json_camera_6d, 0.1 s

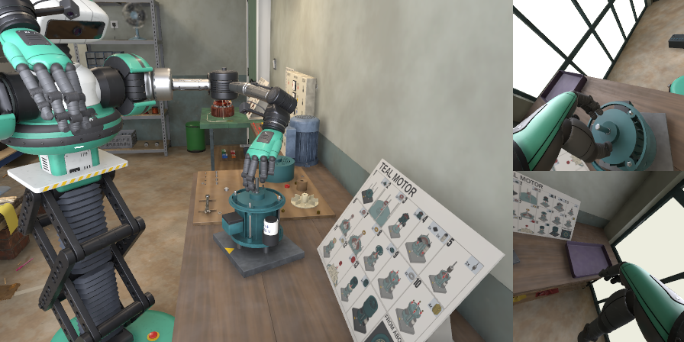R -312 -86 557, 0 94 35, 80 21 -56, 96, tips 15 -12 123, 21 106 124, 4 106 125, -13 107 122, -28 104 102. L 1 29 889, -2 93 36, 45 -31 83, 49, tips 15 -15 125, 24 -79 125, 7 -79 126, -10 -40 66, -22 -39 59. Base. Camera 539, 0 -94 -35
{"right": {"position": [-0.312, -0.086, 0.557], "rotation": [0.599, -0.279, 0.751, 0.801, 0.213, -0.560], "gripper": 0.096, "thumb": [0.015, -0.012, 0.123], "index": [0.021, 0.106, 0.124], "middle": [0.004, 0.106, 0.125], "ring": [-0.013, 0.107, 0.122], "little": [-0.028, 0.104, 0.102]}, "left": {"position": [0.001, 0.029, 0.889], "rotation": [-0.891, -0.182, 0.416, 0.453, -0.313, 0.835], "gripper": 0.049, "thumb": [0.015, -0.015, 0.125], "index": [0.024, -0.079, 0.125], "middle": [0.007, -0.079, 0.126], "ring": [-0.010, -0.040, 0.066], "little": [-0.022, -0.039, 0.059]}, "base": [0.000, 0.000, 0.000]}

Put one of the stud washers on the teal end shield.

{"right": {"position": [-0.312, -0.086, 0.557], "rotation": [0.599, -0.279, 0.751, 0.801, 0.212, -0.560], "gripper": 0.096, "thumb": [0.015, -0.012, 0.123], "index": [0.021, 0.106, 0.124], "middle": [0.004, 0.106, 0.125], "ring": [-0.013, 0.107, 0.122], "little": [-0.028, 0.104, 0.102]}, "left": {"position": [0.001, 0.029, 0.889], "rotation": [-0.891, -0.181, 0.416, 0.453, -0.313, 0.835], "gripper": 0.053, "thumb": [0.015, -0.004, 0.126], "index": [0.021, -0.092, 0.126], "middle": [0.006, -0.058, 0.113], "ring": [-0.010, -0.040, 0.066], "little": [-0.021, -0.039, 0.059]}, "base": [0.000, 0.000, 0.000]}
